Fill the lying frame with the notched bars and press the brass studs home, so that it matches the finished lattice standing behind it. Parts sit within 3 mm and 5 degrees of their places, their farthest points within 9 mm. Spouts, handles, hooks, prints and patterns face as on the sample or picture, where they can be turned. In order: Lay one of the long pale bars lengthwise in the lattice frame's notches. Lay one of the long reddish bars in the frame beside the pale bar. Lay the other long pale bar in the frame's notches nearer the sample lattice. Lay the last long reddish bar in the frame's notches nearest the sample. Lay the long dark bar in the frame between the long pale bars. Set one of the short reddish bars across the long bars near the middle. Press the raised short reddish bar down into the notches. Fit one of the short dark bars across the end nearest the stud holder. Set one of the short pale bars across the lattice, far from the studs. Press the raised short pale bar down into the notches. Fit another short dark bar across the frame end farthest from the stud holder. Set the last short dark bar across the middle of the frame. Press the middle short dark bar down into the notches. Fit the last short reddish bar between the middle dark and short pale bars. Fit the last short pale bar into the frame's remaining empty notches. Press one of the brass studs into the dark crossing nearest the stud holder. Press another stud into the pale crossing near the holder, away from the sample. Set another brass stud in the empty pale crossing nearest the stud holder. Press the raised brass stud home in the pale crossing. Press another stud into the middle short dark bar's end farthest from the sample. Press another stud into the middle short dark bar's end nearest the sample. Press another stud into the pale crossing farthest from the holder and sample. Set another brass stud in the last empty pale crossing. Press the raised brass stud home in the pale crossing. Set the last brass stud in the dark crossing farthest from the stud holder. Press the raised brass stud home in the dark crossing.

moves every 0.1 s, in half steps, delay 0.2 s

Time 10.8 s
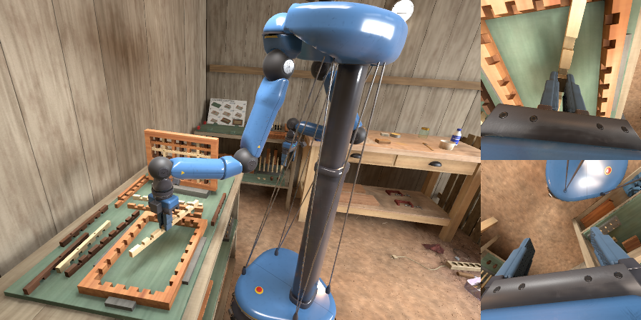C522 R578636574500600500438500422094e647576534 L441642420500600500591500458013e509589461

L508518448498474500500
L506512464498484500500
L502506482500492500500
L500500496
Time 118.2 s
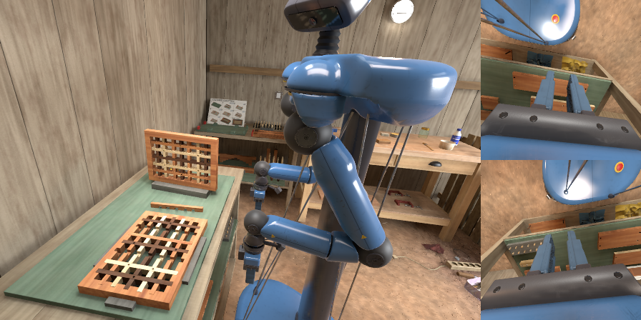C522 R529672496500600500489500401024e609611499 L519671397500600500489500401024e596611375

B503495547
B503496537
B502497526
B501498515
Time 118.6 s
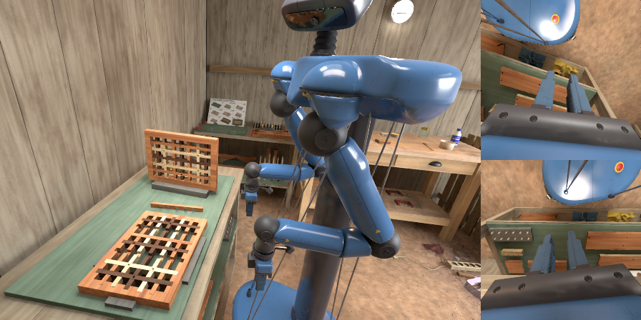C522 R519671491500600500506500400024e597611508 L526671392500600500506500400024e605611384

hold
hold
hold
hold
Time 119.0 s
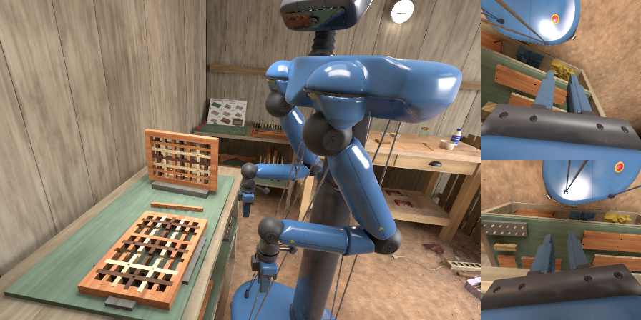C522 R516672489500600500512500401024e593611510 L528671391500600500512500401024e608611387

hold
R489492492500502500500
R477480480500504500500
R469464463500508500500
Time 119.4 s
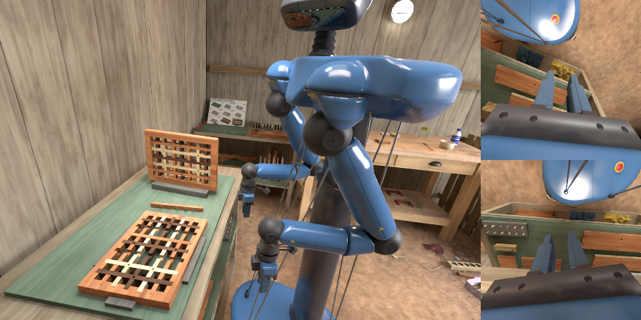C522 R516671489500600500511500401024e593611510 L528671391500600500511500401024e608611386

R463450446500512500500
R466442432500512506500
R473438425500512511500
R469442429500512520500
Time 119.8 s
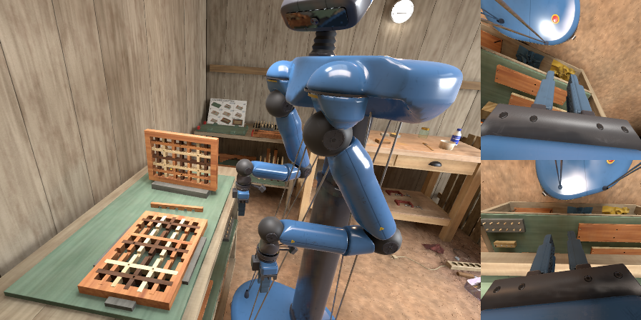C522 R510664482499600500506500400024e582617515 L528671391500600500511500401024e608611386

R456450439500510525500
R434464465501508524500
R411472487501504521500
R398480506500502517500
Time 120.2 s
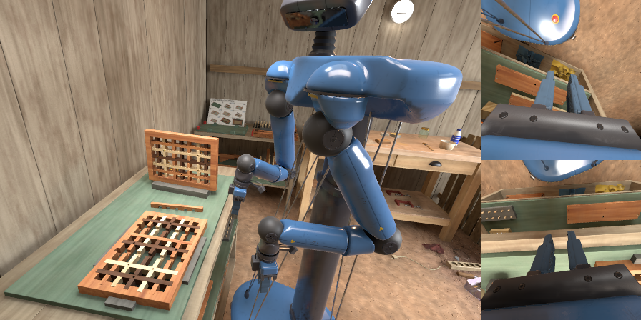C522 R500651466483599501497501400024e563623518 L528671391500600500511500401024e608611386

R395484514500502514500
R394486518500500514500
R394486518500500514500
R394486518501500516500
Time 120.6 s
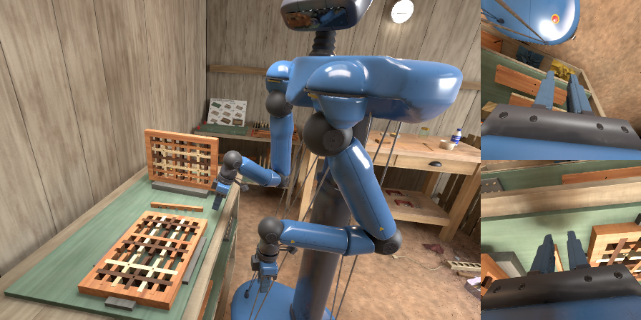C522 R478646467471596502494501400024e555627506 L528671391500600500511500401024e608611386

R394488518501500516500
R393490517501500516500
R395492517501500516500
R401496517501500516500
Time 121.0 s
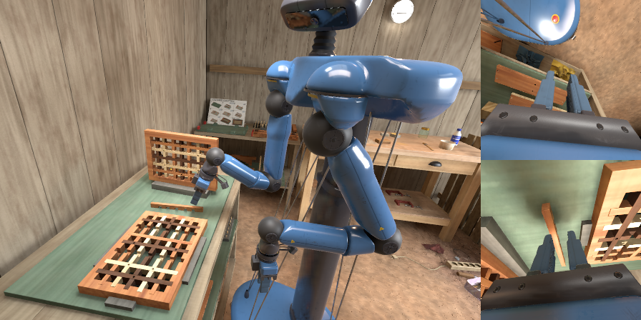C522 R455644470461592503494500400024e543629497 L528671391500600500511500401024e608611386

R408498515500500514500
R428500513500500511500
R453500510
R479502504500500503500
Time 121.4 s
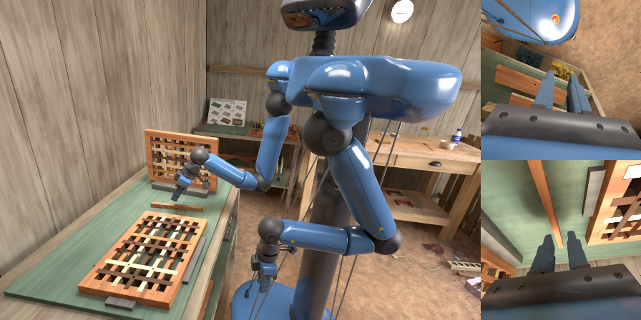C522 R434642474452588503494500400024e531628493 L528671391500600500511500401024e608611386

hold
hold
hold
R500500500
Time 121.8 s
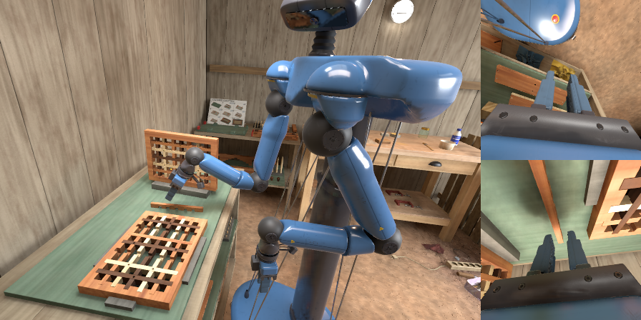C522 R429643475451587503493500400024e527627492 L528671391500600500511500401024e608611386

hold
R501504504501502501500
R503514511
R504522513500502500500
R503524508
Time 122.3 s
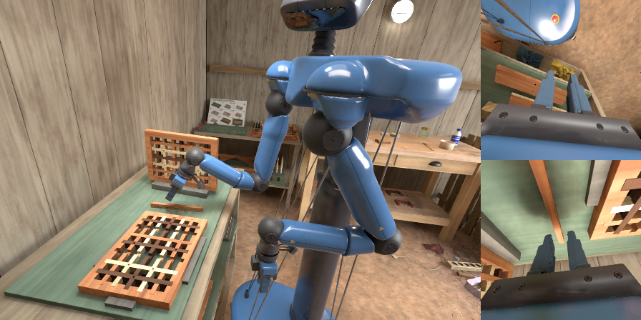C522 R430644475450587504493500400024e528628492 L528671391500600500511500401024e608611386

R500526503500502500500
R500526500
R501526499
R500526500
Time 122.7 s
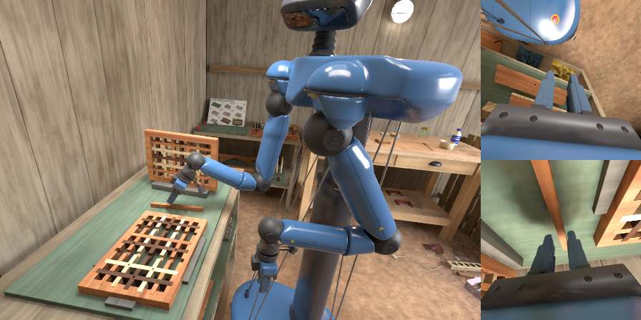C522 R430649477450587505491500400024e530628493 L528671391500600500511500401024e608611386

R500520500
hold
hold
R500500500500500500476
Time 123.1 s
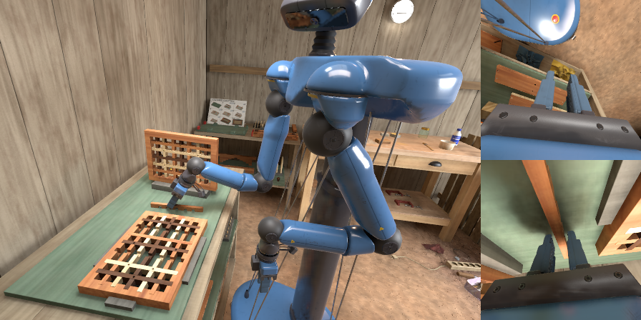C522 R430654477450587505491500400024e532628494 L528671391500600500511500401024e608611386

hold
hold
R500500500
hold
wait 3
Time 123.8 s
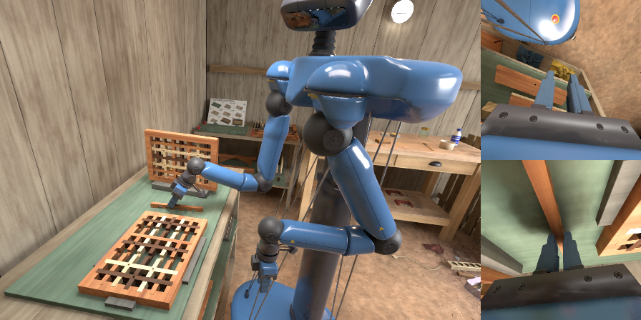C522 R430654477450587505491500400013e532628494 L528671391500600500511500401024e608611386

R500484500
R500466500
R500450497
R500440489
R497444463500502500500
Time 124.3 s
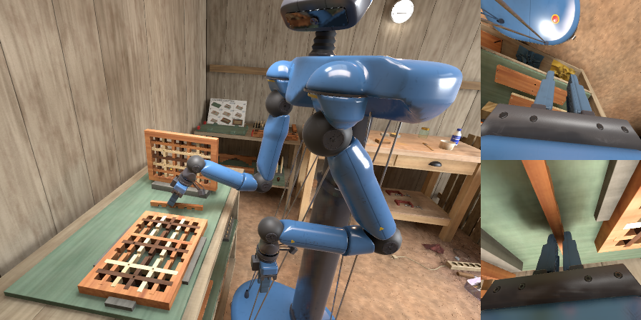C522 R430651477450587505491500400013e531628494 L528671391500600500511500401024e608611386

R496456439
R494470418500502500500
R494482404
R496488400500502500500
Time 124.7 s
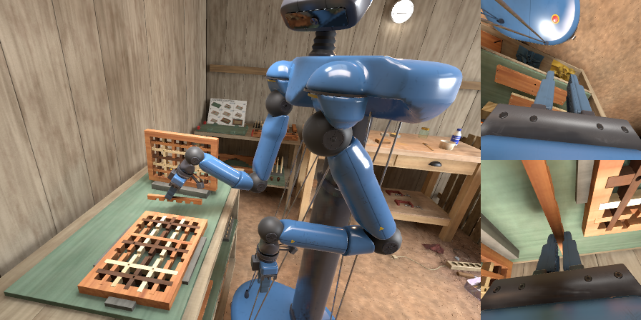C522 R430639469450587505490500400013e525627490 L528671391500600500511500401024e608611386

R494492401
R494496401499502499500
R494500401
R494502401499502501500
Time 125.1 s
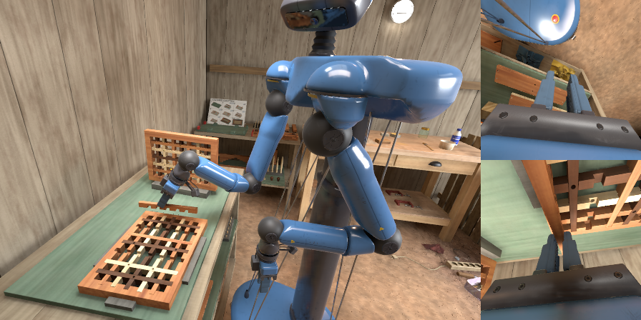C522 R428636448450587506489501401013e517624481 L528671391500600500511500401024e608611386

R494504401
R496510400500502500500
R496516402
R496522411497502500500
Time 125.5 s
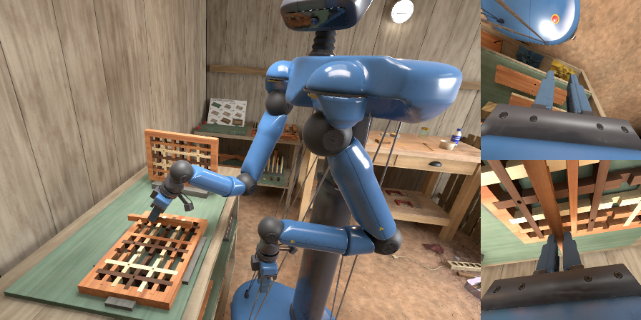C522 R427637426450586507487500401013e511619470 L528671391500600500511500401024e608611386

R497524421
R497522441
R497516463500500500500
R499508482
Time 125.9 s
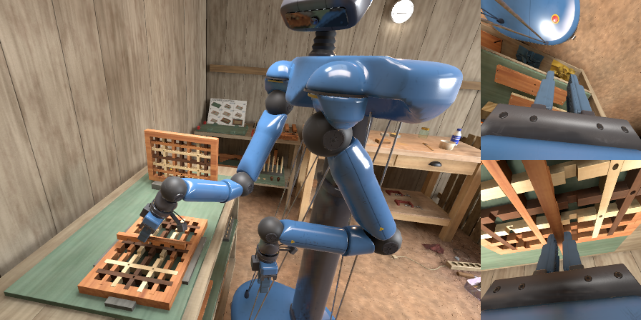C522 R426642406451587508485500401013e507613458 L528671391500600500511500401024e608611386

hold
hold
hold
hold
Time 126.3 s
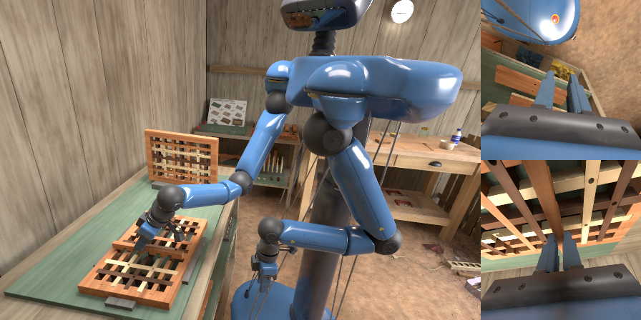C522 R426644400451587508485500401013e506610455 L528671391500600500511500401024e608611386

R500500503500500503500
R500500503501502504500
R499502501501502504500
R499502501500502506500
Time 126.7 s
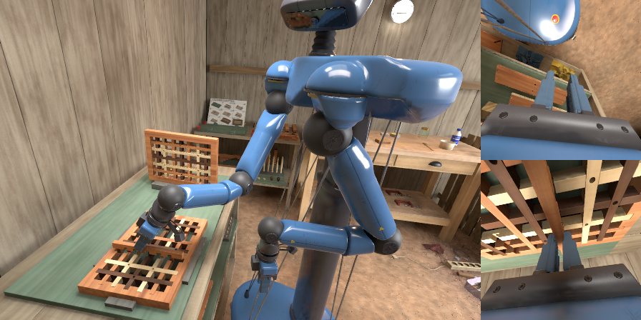C522 R426644401449586508485500401013e506611455 L528671391500600500511500401024e608611386

R501508501
R503512500
R506510500
R510510499
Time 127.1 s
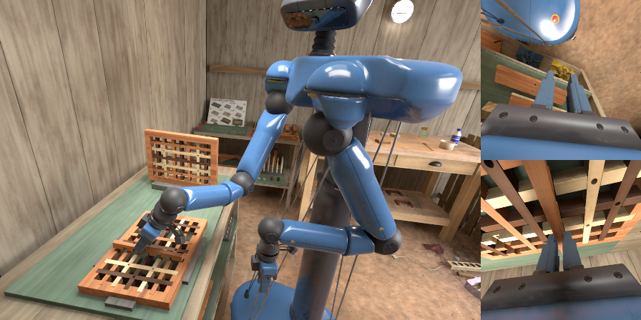C522 R426645401447584509483500401013e507612456 L528671391500600500511500401024e608611386

R507518499500500497500
R501530499500500492500
R500536500
R500534500500500497500
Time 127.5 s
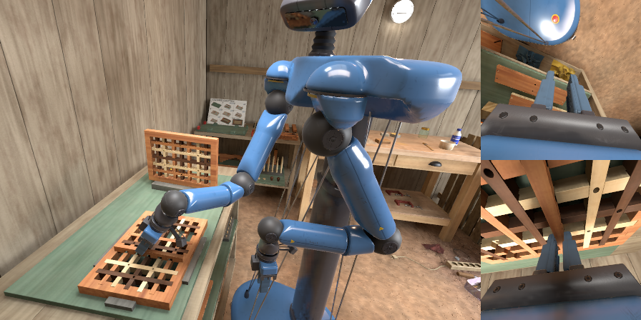C522 R426648401448585508484500401013e508612456 L528671391500600500511500401024e608611386

R501524501
hold
R501514501
hold
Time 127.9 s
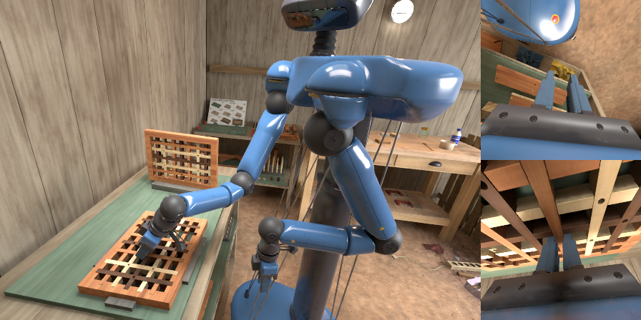C522 R426652401449586508484500401013e507612456 L528671391500600500511500401024e608611386

R501512501501500496511
R501508501
R501504501
R501502501
hold
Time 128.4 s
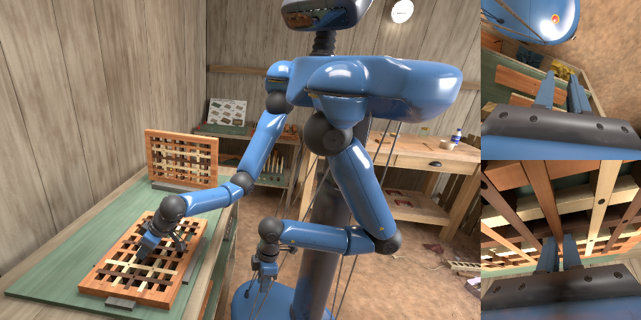C522 R426652401450586508484500401013e507612456 L528671391500600500511500401024e608611386

hold
R499498499
R499490499
R500480500
R500474500
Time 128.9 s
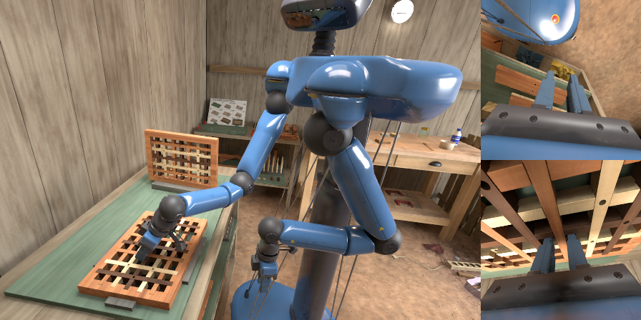C522 R426652401451587509484501401024e507612456 L528671391500600500511500401024e608611386

R500476500
R500486500
hold
hold
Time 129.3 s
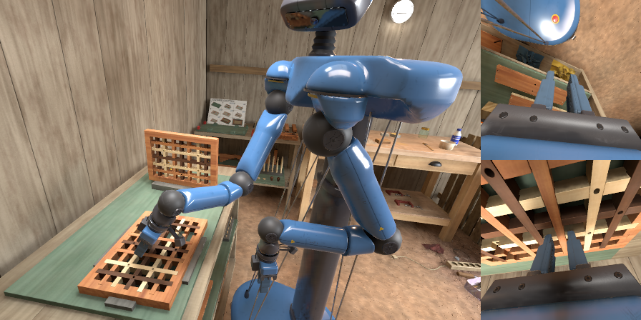C522 R426648401451587509484501401024e506611455 L528671391500600500511500401024e608611386

R501500501
R501492501e501494501 L500492500e500492500
R500480500e501482501 L500480500e500480500
R500468500e500468500 L500468500e500466500
R500456500e500460500 L500458500e500460500
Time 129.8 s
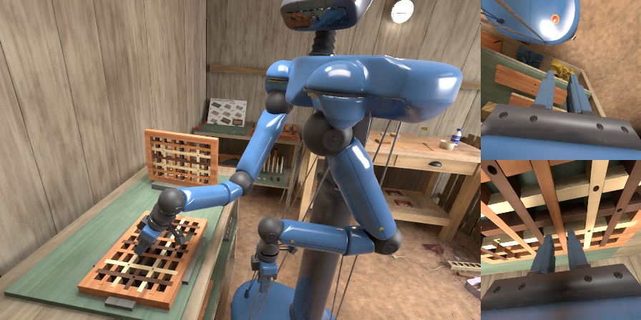C522 R426647401451587509484501401024e506611455 L528671391500600500511500401024e608610386

R500448500e499458499 L500448500e500458500
R500452500e500460500 L501452501e500460500
R500458500e500462500 L501458501e500460500
R500460500e501462501 L500460500e500460500
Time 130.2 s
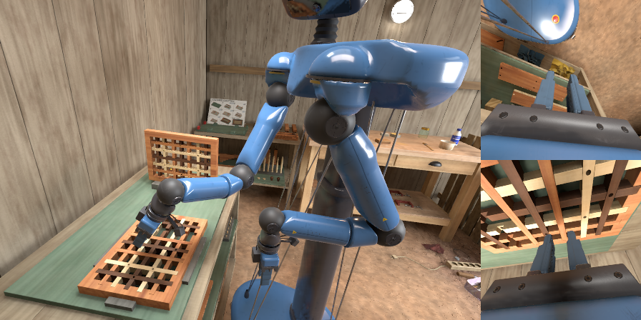C522 R426637401451587509484501401024e506602455 L528661391500600500511500401024e608602387

R500460500e501460501 L500460500e500460500
R500460500e501460501 L500460500e500460500
R500462500e501460501 L500462500e500460500
R500460500e501460501 L500460500e500460500
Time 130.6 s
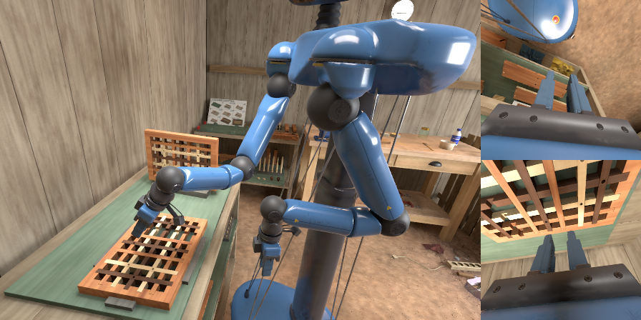C522 R426628401451587509484501401024e506593455 L528652391500600500511500401024e608594386

R500458500e501460501 L500458500e500460500
R500462500e501460501 L500462500e500460500
R500462500e501460501 L500462500e500460500
R501466501e501462501 L500466500e500460500
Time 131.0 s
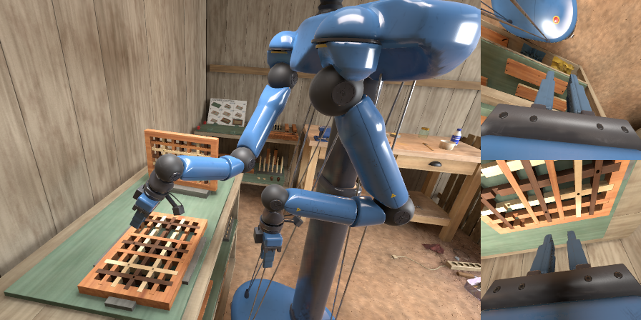C522 R426619401451587509484501401024e506585455 L528643391500600500511500401024e608585386

R500474500e503466503 L500476500e500462500
L500488500
hold
hold
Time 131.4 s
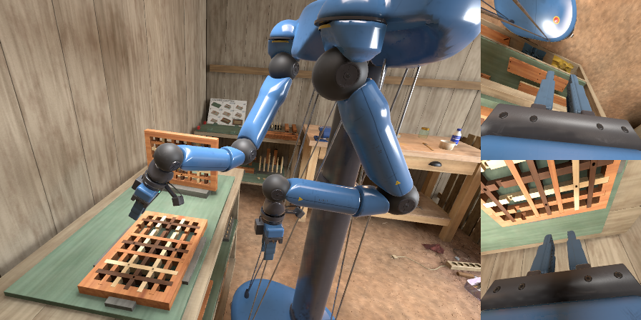C522 R426612401451587509484501401024e506576455 L528636391500600500511500401024e608576386

L500498500
hold
R500498503
R504492516499500501500
R504486533
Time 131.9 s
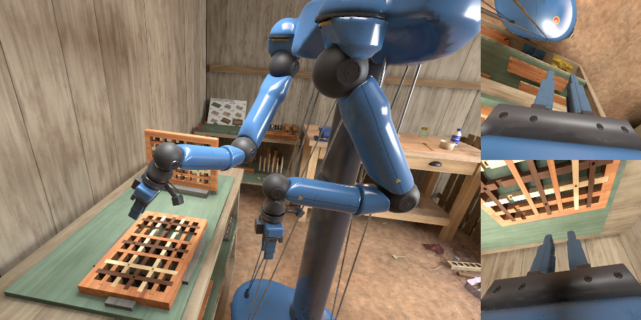C522 R426612401451587509484501401024e506576455 L528636391500600500511500401024e608576387

R506478557
R507470578500500503500
R510466592
R511464599500502503500
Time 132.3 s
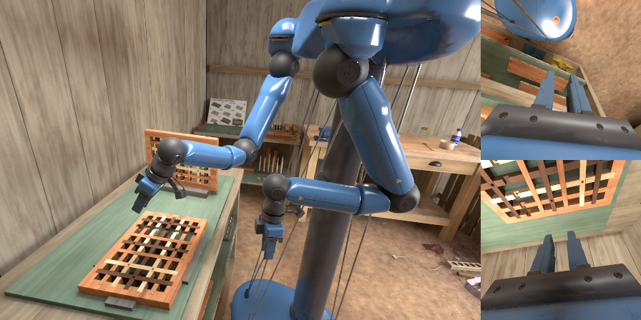C522 R427609408450586508484500401024e508579460 L528636390500600500511500401024e608576387

R511462599500502503500
R511462599501500504500
R511464599
R511466599500500503500
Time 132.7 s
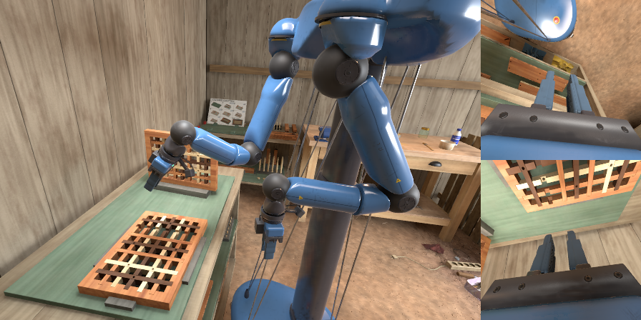C522 R429601429448585508484499401024e514586472 L528636391500600500511500401024e608576387

R510466600500502503500
R508466602501502504500
R510468600
R510468600500500503500
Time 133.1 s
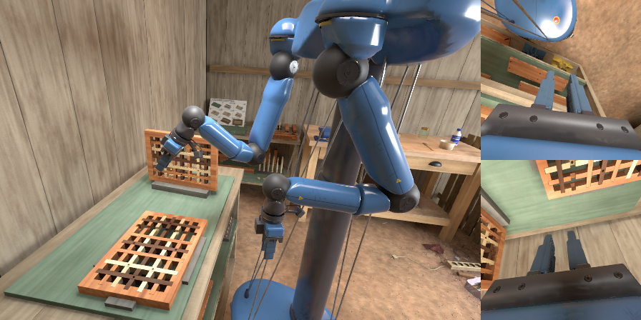C522 R432594450446584507484498401024e519589482 L528636391500600500511500401024e608576387

R511466599500500503500
R511466599501500504500
R511466599
R511464599500502503500
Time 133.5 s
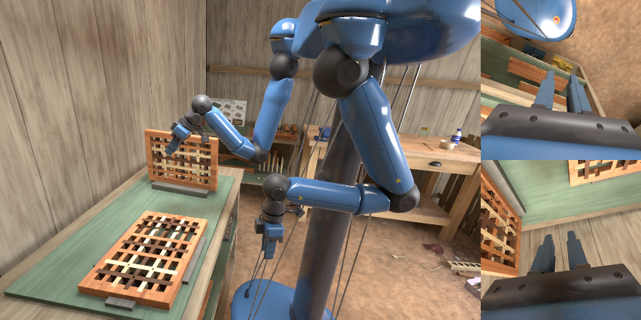C522 R434586473444583507484498401024e523591489 L528636391500600500511500401024e608576387

R510464598500502503500
R510468600
R511474602501500501500
R511482602500500503500
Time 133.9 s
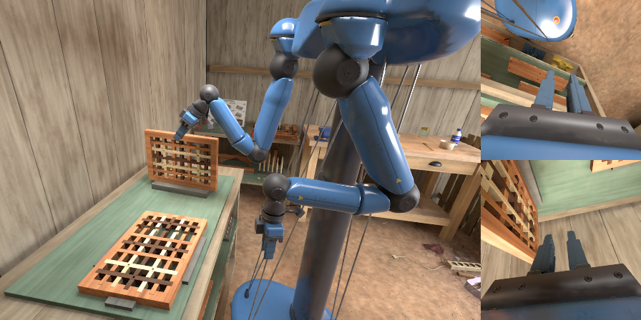C522 R437579494442581507484497401024e523591495 L528636391500600500511500401024e608576387

R513498603
R513512603
R511534596500500497500
R510554586500500494500
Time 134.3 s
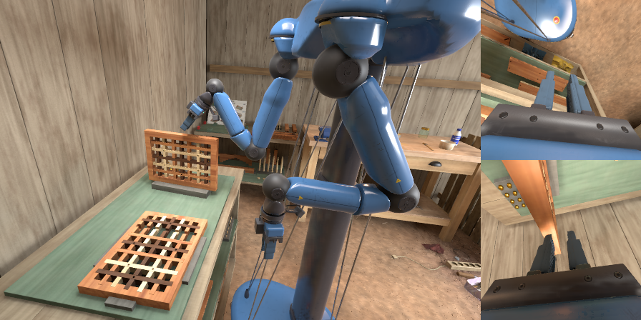C522 R439575517441580506485496401024e522591501 L528636391500600500511500401024e608576387

R508572574500500494500
R506584559501500496500
R503594545501500496500
R501600533501498496500
